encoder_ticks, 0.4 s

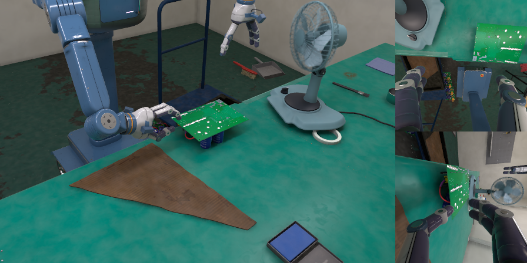R joints 100 10 56 69 -80 -138, 648 -100 105, 2 94 -34, 0 34 94, 28, tips 0 -23 145, 12 22 147, -12 22 147. L joints 147 0 88 0 -58 90, 582 224 253, 0 0 -100, 0 -100 0, 126, tips 0 75 145, 12 -74 147, -12 -74 147. Torso joints 667. Camera 1344 -607 713, -60 53 -60, 63 78 5
3187,2167,2688,2830,1133,482,28,0,-23,145,12,22,147,-12,22,147,3723,2046,3047,2050,1384,3072,126,0,75,145,12,-74,147,-12,-74,147,667

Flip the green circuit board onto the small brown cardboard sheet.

3104,2150,2613,2864,1124,475,28,0,-23,145,12,22,147,-12,22,147,3723,2047,3048,2049,1384,3072,126,0,75,145,12,-74,147,-12,-74,147,667
